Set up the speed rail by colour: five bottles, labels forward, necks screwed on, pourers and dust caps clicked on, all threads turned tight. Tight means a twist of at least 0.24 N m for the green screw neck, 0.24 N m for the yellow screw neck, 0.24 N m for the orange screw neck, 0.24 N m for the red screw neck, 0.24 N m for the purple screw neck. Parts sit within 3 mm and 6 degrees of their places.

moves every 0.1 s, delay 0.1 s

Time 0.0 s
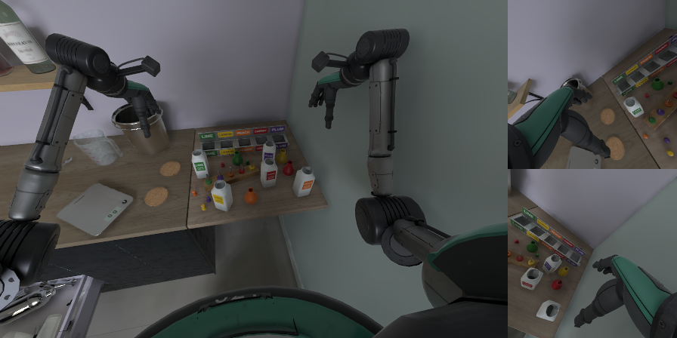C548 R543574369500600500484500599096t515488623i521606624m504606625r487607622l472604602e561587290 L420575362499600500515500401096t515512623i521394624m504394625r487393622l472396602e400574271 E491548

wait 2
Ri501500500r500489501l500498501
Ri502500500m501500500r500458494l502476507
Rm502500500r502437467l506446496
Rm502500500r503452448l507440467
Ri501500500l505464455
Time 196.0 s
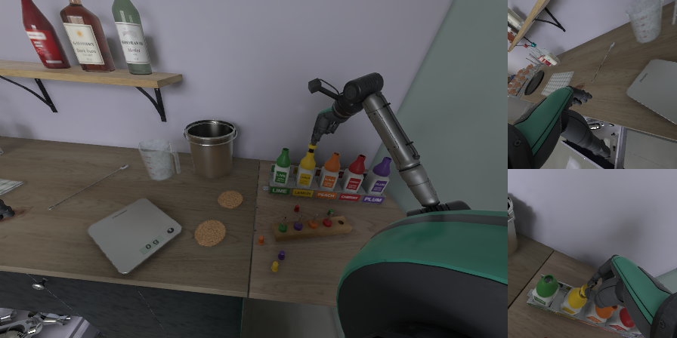C534 R549565389483598507516496599000t515538624i516556625m506545563r490543556l478542550e590569303 L375582304500600499558500418096t515512623i521394624m504394625r487393622l472396602e401589220 E464529

R500516501
R500517501499500500500
R500518501497500499500
R500521503
R500522503
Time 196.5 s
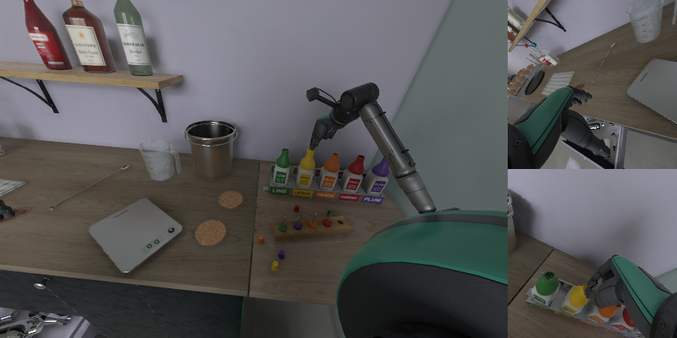C534 R549568390483598507516496599000t516538624i517556625m506545563r490543556l478542550e589572304 L376582304500600500558500418096t515512623i521394624m504394625r487393622l472396602e401589221 E464529

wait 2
R500520503
R500515503
R500509502499500500500
R500504501500499501500
R500500501500497501500
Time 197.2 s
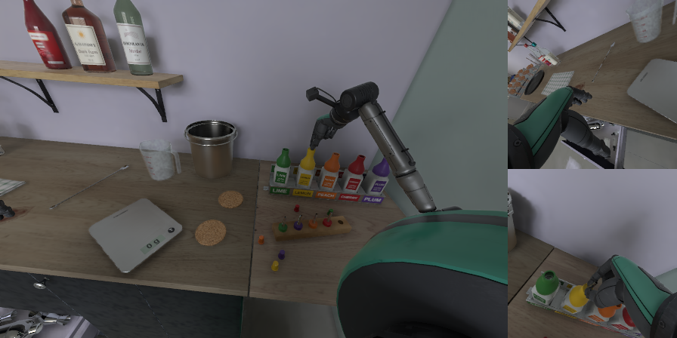C534 R549568389483598507516496599000t516538624i517557625m506545563r490543556l478542550e589572303 L376582304500600500558500418096t515512623i521394624m504394625r487393622l472396602e401589221 E464529

R500499501500493500500
R500498501501490500500
R500498500501491500500t500511496
R500498499500494500500
R500498500500497500500
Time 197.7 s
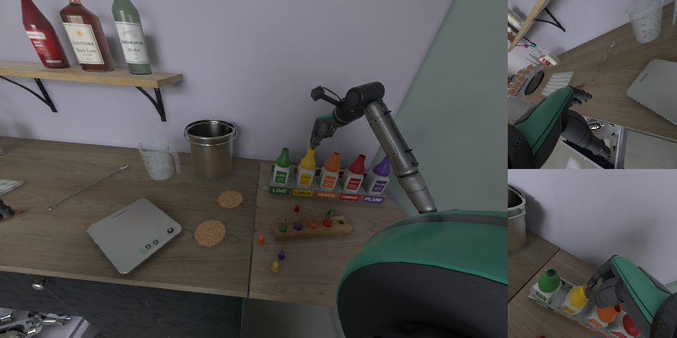C534 R549567389482598505504496600000t515538624i516556625m506545563r490543556l478542550e589572302 L375582304500600499558500418096t515512623i521394624m504394625r487393622l472396602e401589220 E464529

hold
R500499500
hold
hold
hold
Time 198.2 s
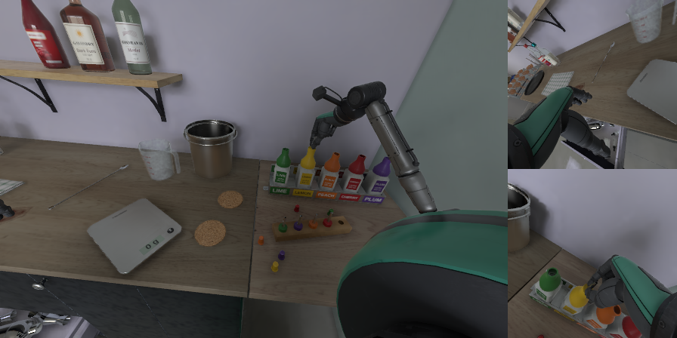C534 R549567389482598504502496600000t515538624i516556625m506545563r490543556l478542550e589572302 L375582304500600499557500418096t515512623i521394624m504394625r487393622l472396602e401589220 E464529

R500501500
R500503500t501508498i501492498
Rt500503499i500497499
R500500499t500499500i500501500
Rt500499500
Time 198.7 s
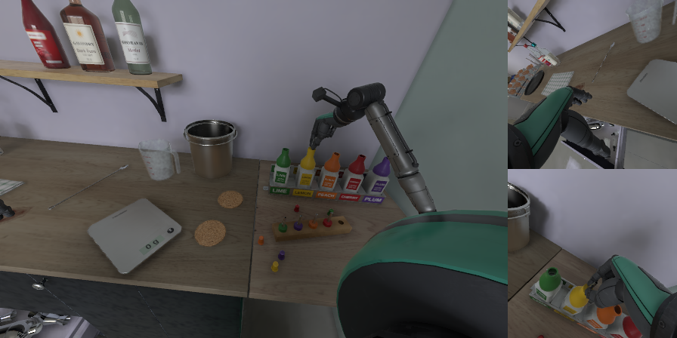C534 R549567389482598505502496600000t515537624i516557626m506545563r490543556l478542550e589572302 L375582304500600499558500418096t515512623i521394624m504394625r487393622l472396602e401589220 E464529

R500500500t500498500i500502500
Rt500498500i500502500
R500498500t500494500i499506500m500500502r500499501l500499501
R500493500500499500500t500493500i499506500m500501504r500500503l501497503
R500485500m500499505r500499504l500499504
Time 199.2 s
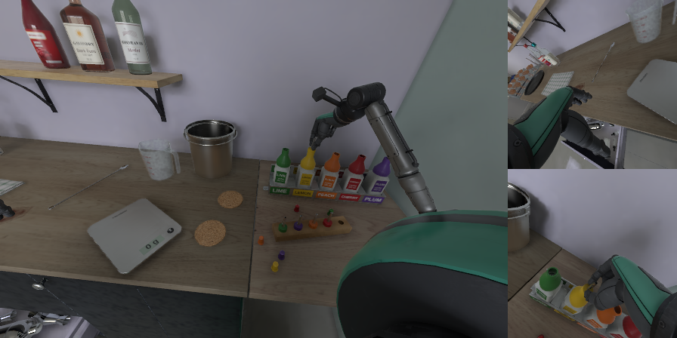C534 R549566389482598504502496600008t515531624i516563626m506545565r490542557l478540552e589572302 L375582304500600499558500418096t515512623i521394624m504394625r487393622l472396602e401589220 E464529

R500473499500498500500m500498507r500497504l500499503
R501465497499497500500m500499506r500498505l501499505
R503471489499496500500m500500505r500499505l501499504
R505485479500496501500r500501503l501500504
R507503468500496501500r500500502
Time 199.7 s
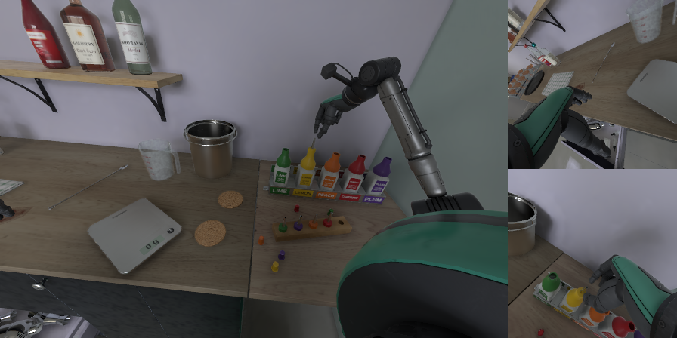C534 R550554384482598503496496600011t515528624i515565626m506544573r490540565l479539558e590566305 L375582304500600499558500418096t515512623i521394624m504394625r487393622l472396602e401589220 E464529

R510516459499496500500m500500501
R511524454498495500500e500537471
R512525452498494500500e509530461
R512525451499494500500e514523454
R512526451499495500500e515519448
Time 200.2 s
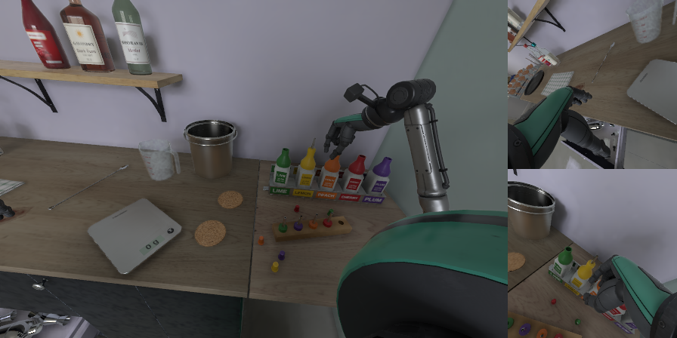C534 R555565361481598501488497599011t515528624i515565626m506544574r490540566l479539560e591583289 L375582304500600499557500418096t515512623i521394624m504394625r487393622l472396602e401589220 E464529

R510531455498495499500e514515443
R509537461498494499500e507515442
R507545472498494500500e496519447
R504551484498494500500e489520454
R502552493499495500500
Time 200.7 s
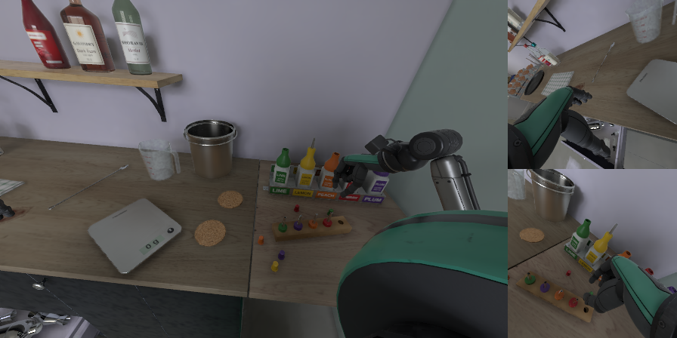C534 R559585344481598497478499598011t515528624i515565626m506544574r490540566l479539560e592592261 L375582304500600499558500418096t515512623i521394624m504394625r487393622l472396602e401589220 E464529

R501548498499495500500
R500536500
R500523500500498500500
R500511500
hold
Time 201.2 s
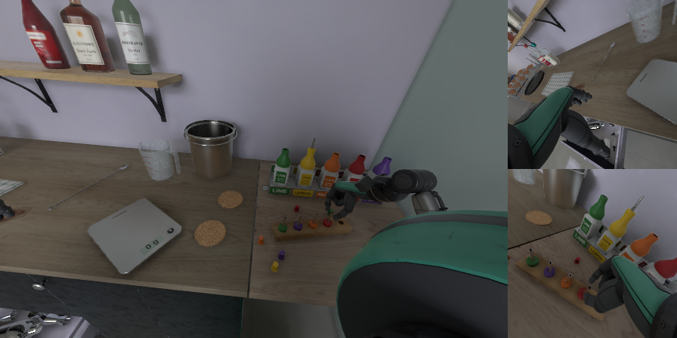C534 R559602344481598495473500596011t515528624i515565626m506544574r490540566l479539560e588596252 L375582304500600499557500418096t515512623i521394624m504394625r487393622l472396602e401589220 E464529

hold
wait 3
R500498500
hold
hold
hold
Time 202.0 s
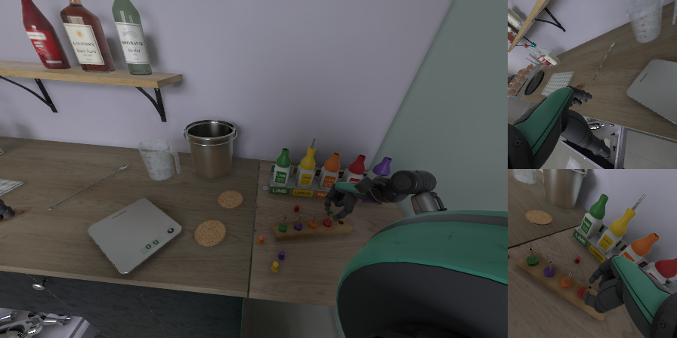C534 R559601344481598495473500596011t515528624i515565626m506544574r490540566l479539560e588596252 L375582304500600499558500418096t515512623i521394624m504394625r487393622l472396602e401589220 E464529

R500505500
R499511499t501502501i500497500
R499514499t500504501i500495500
R500513499499500499500t500505500i500494500
R500508500t500506500i500494500
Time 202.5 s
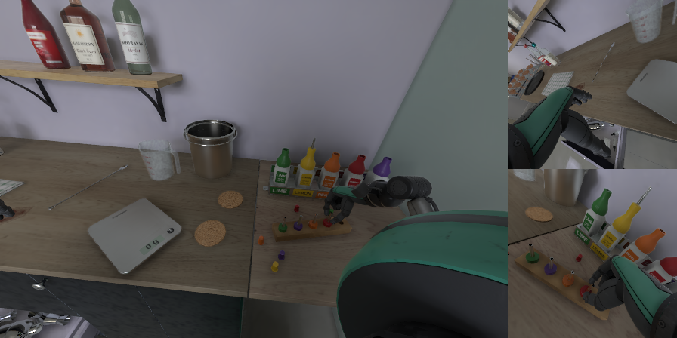C534 R559606344482598495473500596006t515532625i516561626m506544574r490540566l479539560e587597250 L375582304500600499558500418096t515512623i521394624m504394625r487393622l472396602e401589220 E464529

R500503500500500500500t500506500i501494500
Rt500505500i501494500
Rt500502500i501495500
Rt501505498i501495498
Rt501510497i501491496m500500497r500501498l500500498
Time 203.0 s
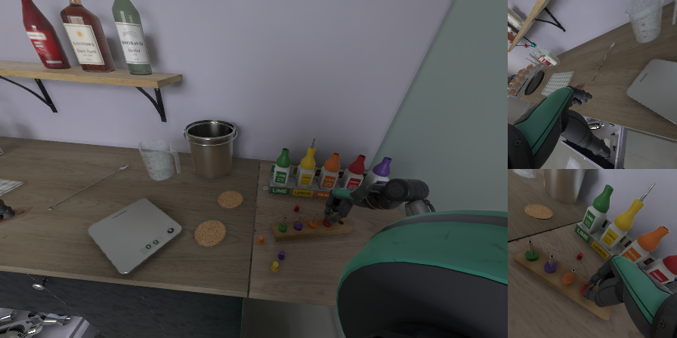C534 R559607344482598495473500596000t515535625i516555626m506544574r490540566l479539560e586597249 L375582304500600499558500418096t515512623i521394624m504394625r487393622l472396602e401589220 E464529

Rt502514495i502489495r500500497
R500499500t501512496m500500497r500500497l501500497
R500492500t501513496i502488496m500500497r500500497
R500484500t501512496m500500497r500500497l501501498
R501474501m500500497r500500497l500500498
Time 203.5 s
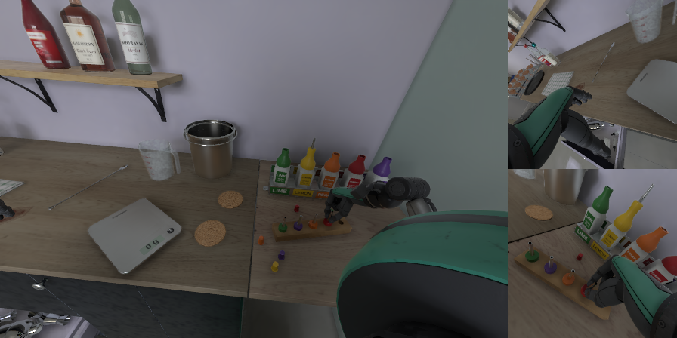C534 R559604344482598495473500596000t515538624i517556626m506544569r490540561l479540556e587597251 L375582304500600499558500418096t515512623i521394624m504394625r487393622l472396602e401589220 E464529

R504467504
R511464515i502487495m500500497r500501497l500500498
R520466526
R526466533t502511496m500500497r500501498l500501498
R528465535
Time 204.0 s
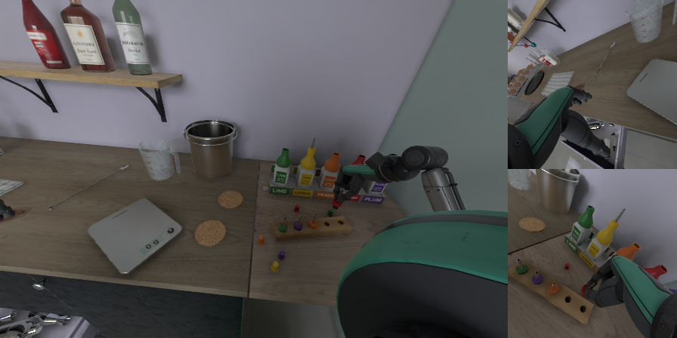C534 R566587353482598494473501596000t515537624i517555626m506544565r490541558l478540553e594590267 L375582304500600499558500418096t515512623i521394624m504394625r487393622l472396602e401589220 E464529

R528464535
R528464535m500501498r500501499l500501499
R529464535
R529464535
R528464535t503512496i502488496r499501499
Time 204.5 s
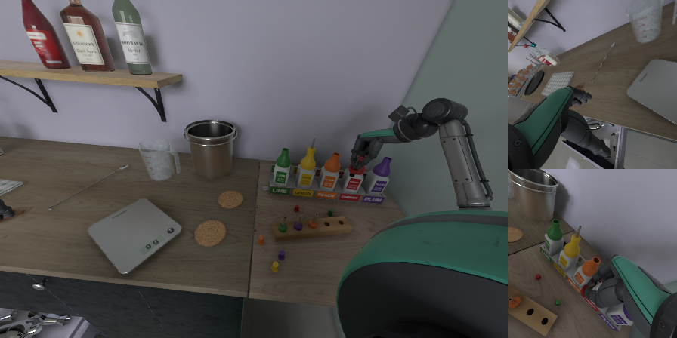C534 R581568371482598494473501596000t515537624i517555626m506545563r490542556l478541551e599573286 L375582304500600499558500418096t515512623i521394624m504394625r487393622l472396602e401589220 E464529

R527465535
R525470531
R520478525
R513494516
R507509508
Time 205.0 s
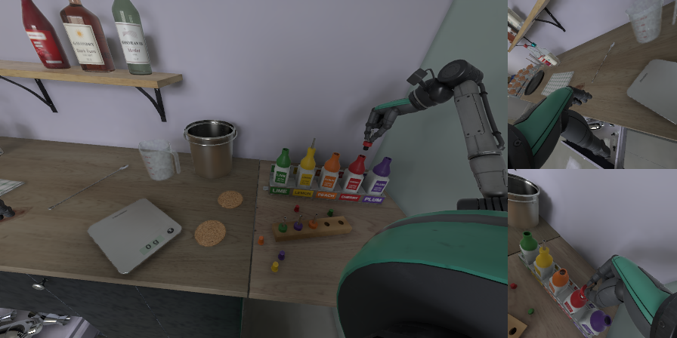C534 R593555385482598494473501596000t516537624i517555626m506545562r489543556l478541551e600555298 L375582304500600499558500418096t515512623i521394624m504394625r487393622l472396602e401589220 E464529

R503515503
R501513501
R500507500
hold
hold
